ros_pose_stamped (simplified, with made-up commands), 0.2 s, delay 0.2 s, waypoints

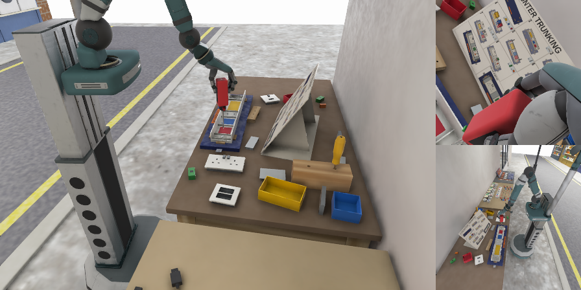R 478 96 247, 0 -1 -100, 98 20 0, 36, tips 16 20 124, 24 70 125, 7 71 125. Base. Camera 551 -992 688, -8 84 -54, 100 7 -3
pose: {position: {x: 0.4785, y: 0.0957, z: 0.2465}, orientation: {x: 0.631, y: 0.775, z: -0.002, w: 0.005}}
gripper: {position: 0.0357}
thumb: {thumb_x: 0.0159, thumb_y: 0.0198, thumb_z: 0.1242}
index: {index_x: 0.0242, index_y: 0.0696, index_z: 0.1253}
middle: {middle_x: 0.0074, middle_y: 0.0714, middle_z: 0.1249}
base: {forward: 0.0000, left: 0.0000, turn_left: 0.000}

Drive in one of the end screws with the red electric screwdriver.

pose: {position: {x: 0.4756, y: 0.1008, z: 0.2205}, orientation: {x: 0.630, y: 0.777, z: -0.002, w: 0.003}}
gripper: {position: 0.0211}
thumb: {thumb_x: 0.0203, thumb_y: 0.0599, thumb_z: 0.1092}
index: {index_x: 0.0213, index_y: 0.0479, index_z: 0.1183}
middle: {middle_x: 0.0059, middle_y: 0.0516, middle_z: 0.1169}
base: {forward: 0.0001, left: 0.0000, turn_left: 0.000}
